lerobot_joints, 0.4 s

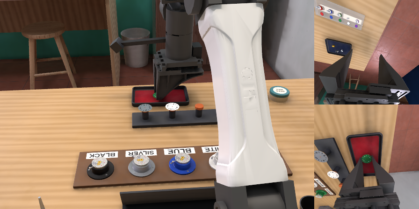R joints -1 40 74 66 89 90, 499 -259 817, 0 1 -100, 100 0 0, 27. L joints 0 22 79 77 90 2, 395 296 913, 3 0 -100, -4 100 0, 75. Camera -127 -162 1194, 83 -12 -54, -15 -99 -1
{"right_j1.pos": -0.5, "right_j2.pos": 40.4, "right_j3.pos": 73.6, "right_j4.pos": 66.0, "right_j5.pos": 89.5, "right_j6.pos": 89.6, "right_grip.pos": 36, "left_j1.pos": 0.3, "left_j2.pos": 22.4, "left_j3.pos": 79.1, "left_j4.pos": 77.0, "left_j5.pos": 89.8, "left_j6.pos": 2.4, "left_grip.pos": 100}

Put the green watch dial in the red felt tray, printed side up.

{"right_j1.pos": -0.6, "right_j2.pos": 40.5, "right_j3.pos": 73.7, "right_j4.pos": 65.8, "right_j5.pos": 89.4, "right_j6.pos": 89.5, "right_grip.pos": 51, "left_j1.pos": 0.3, "left_j2.pos": 22.4, "left_j3.pos": 79.1, "left_j4.pos": 77.0, "left_j5.pos": 89.8, "left_j6.pos": 2.4, "left_grip.pos": 100}
